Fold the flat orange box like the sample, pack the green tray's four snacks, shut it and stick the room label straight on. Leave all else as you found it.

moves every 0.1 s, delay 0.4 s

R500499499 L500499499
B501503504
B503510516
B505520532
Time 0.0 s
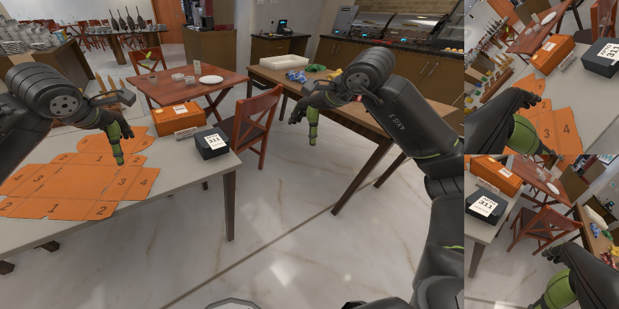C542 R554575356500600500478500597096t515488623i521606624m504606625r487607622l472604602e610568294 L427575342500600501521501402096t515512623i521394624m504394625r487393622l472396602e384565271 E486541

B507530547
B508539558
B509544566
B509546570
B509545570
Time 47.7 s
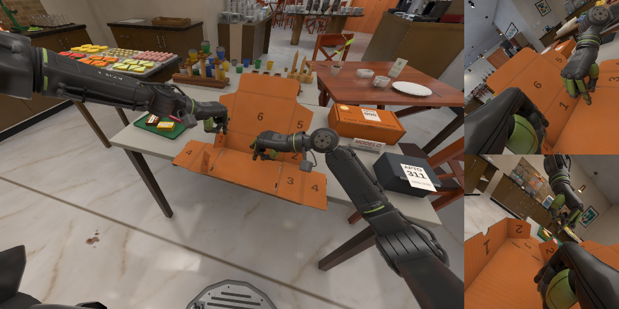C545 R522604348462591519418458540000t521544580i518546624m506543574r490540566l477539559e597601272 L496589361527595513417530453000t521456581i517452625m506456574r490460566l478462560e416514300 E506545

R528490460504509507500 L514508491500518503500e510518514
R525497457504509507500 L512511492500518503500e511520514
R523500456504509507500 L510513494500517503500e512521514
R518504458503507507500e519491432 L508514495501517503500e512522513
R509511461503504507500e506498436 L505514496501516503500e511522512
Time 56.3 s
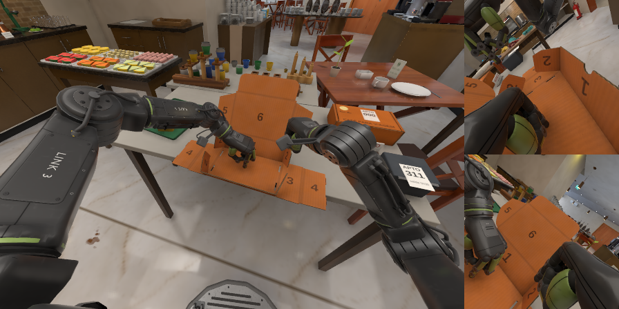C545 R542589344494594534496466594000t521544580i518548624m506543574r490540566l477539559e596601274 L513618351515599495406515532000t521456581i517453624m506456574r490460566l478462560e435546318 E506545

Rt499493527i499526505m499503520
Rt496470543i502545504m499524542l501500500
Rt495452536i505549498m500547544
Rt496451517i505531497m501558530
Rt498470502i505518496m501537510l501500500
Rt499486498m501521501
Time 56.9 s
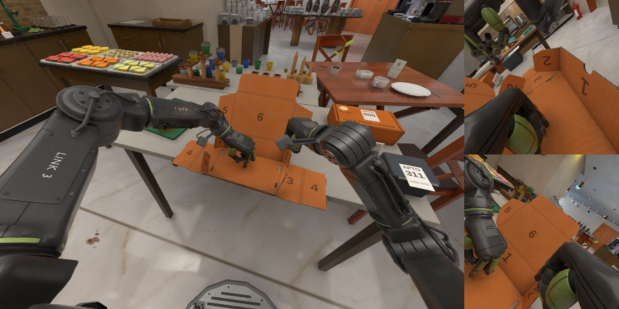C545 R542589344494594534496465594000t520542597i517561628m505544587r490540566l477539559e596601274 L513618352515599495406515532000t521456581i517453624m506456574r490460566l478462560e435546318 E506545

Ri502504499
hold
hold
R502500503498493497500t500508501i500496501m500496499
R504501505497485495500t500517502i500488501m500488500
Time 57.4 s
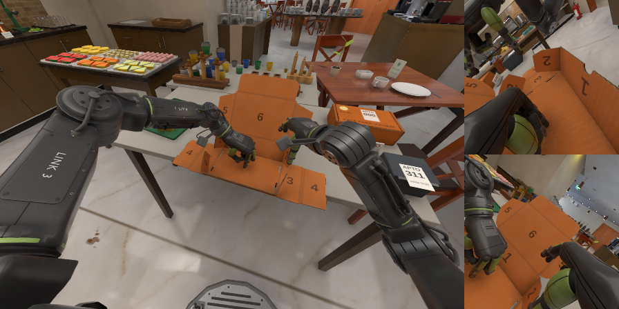C545 R542589344494594534496465594096t515489623i523605625m506604626r490540566l479539559e596601274 L513618351515599495406515532000t521456581i517452624m506456574r490460566l478462560e435546318 E506545

R506501506497482494500i500488501m500488500
R506502505497482494500t500512500i500492499m500487500
R506501506497483494500t500510500i500492499m500488500 Li498490503
R505501506497483494500t500511500i500490500m500488500
R505501506497482494500t500512500i500488500m500488500 Li498491502
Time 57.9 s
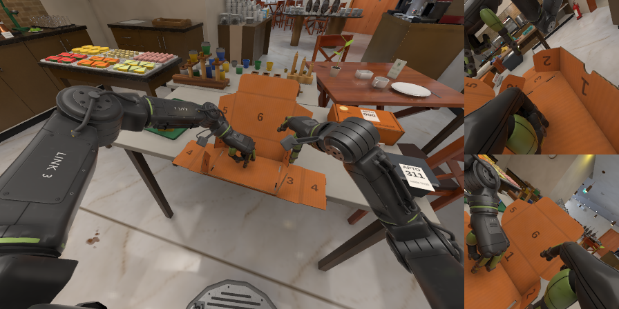C545 R543589345494595530482469593083t515499625i524597627m506598625r490540566l479539559e600598273 L513618351515599495406515532000t521456581i517452624m506456574r490460566l478462560e435546318 E506545

R505501505497482494500t500510500i500488500m500488500 Li498489503
R505502505497482494500t500502500i500490500m500495500 Li497487503
R504502506497482494500t500502500i500495500m500495500 Li497486503
R504502506497483494500t500503499 Li498489502
R504501505497483494500t501515497i499495499m500492498r500501498l500500498
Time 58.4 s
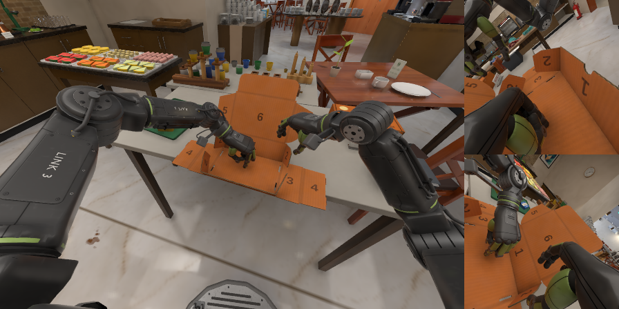C545 R546590347496597523449478583049t515516625i524581626m506580625r490540566l479539559e604592274 L513618351515599495406515532000t521456581i517452624m506456574r490460566l478462560e435546318 E506545

R505502505497482493500t500504499i500497499m500498499r500500499l501500500 Li498489502
R505502505497482493500t500497500i501500500m500501500r500500501l500500501 Li498488503
R504502505497482494500i501502500r500500501l500500501
R504501505498484494500i500502501
R502501503499490496500
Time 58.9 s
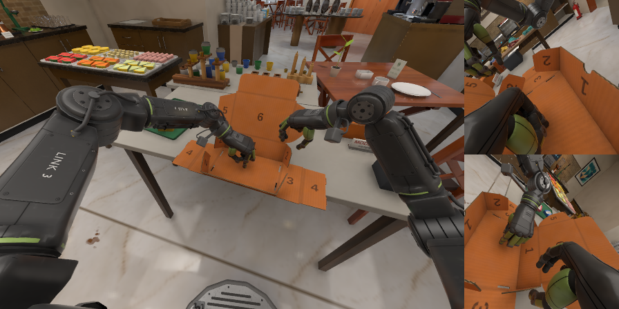C545 R549591349500599516423490563030t515526623i523572625m506570624r490540565l479539559e603587278 L513618351515599495406515532000t521456581i517453624m506456574r490460566l478462560e435546318 E506545

R501500501
hold
hold
Li497488503
hold
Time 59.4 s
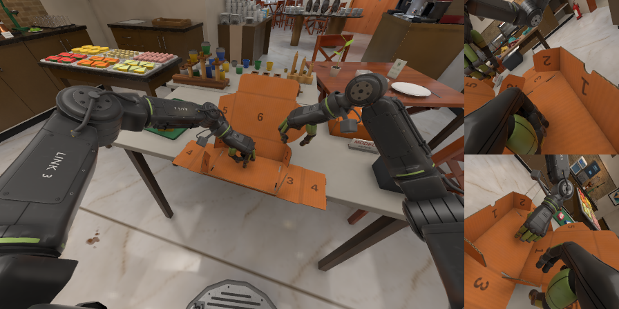C545 R551592351506599513409500540038t515520624i524573626m506573625r490540566l478539559e601583283 L513618351515599495406515532000t521456581i517453624m506456574r490460566l478462560e435545318 E506545

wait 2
R500516501t500504501i500494500m500496501
R500532501
R500535501t500504500m500495500 Li498489503
R500527501t500503499i500497499
R500515500t501511497i499494498m500494498r500500498l501500498 Li498489503
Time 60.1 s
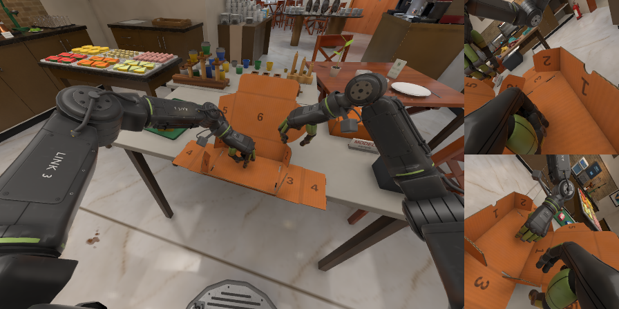C545 R551592351506599513409500541038t515520624i524573626m506573625r490540566l478539559e601584282 L513618351515599495406515532000t521456581i517452624m506456574r490460566l478462560e435545318 E506545

Rt500503499i500498499m500498499r500500499l501500500
Rt500508498i500496499m500496498r500500498l500500499
Rt499499502i501499501m500497501r500500501l500500501 Li498490502
hold
Rt500499502i500498501 Li498491502
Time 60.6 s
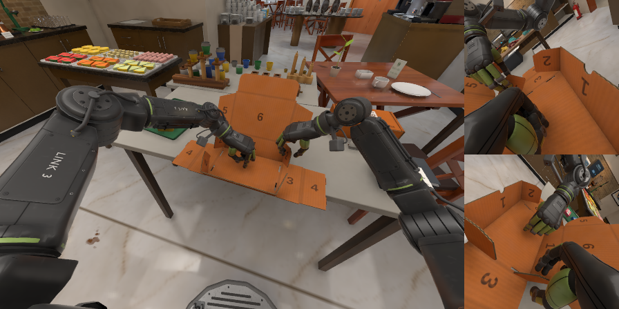C545 R551606351506599513409500541020t516530623i523564624m506565625r490540565l479539559e602590278 L513618351515599495406515532000t521456581i517452624m506456574r490460566l478462560e435545318 E506545

Rt500504500i500496500m500496500 Li497489503
R500500501t500506500i500495500m500495500 Li498490503
Rt500506500i500495500m500495500 Li498492503
Rt500505500i500495500m500495500 Li498493503
Rt500505500i500495500m500495500 Li498495502
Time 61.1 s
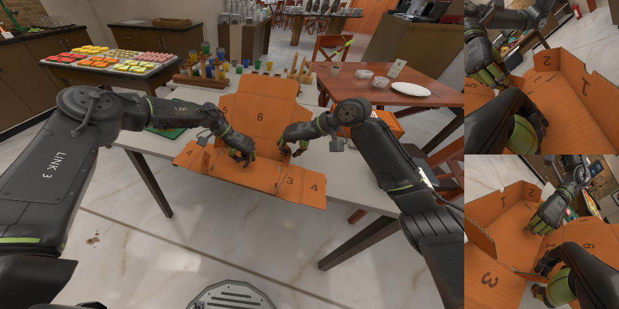C545 R551606351506599513409500541017t515530625i524562625m506562625r490540566l479539559e601590278 L513618351515599495406515532000t521456581i517452624m506456574r490460566l478462560e435546318 E506545

Rt500501500i500495500m500499500 Li499496501
Rt501507498i499497499m500496498 Li499497501
Rt502522491i498492496m499490494r500500498l500500498
Rt504534483i496487493m498483490r500500497
R500500500499500500500t505536480i496485492m498480488l501500497 Li499498501
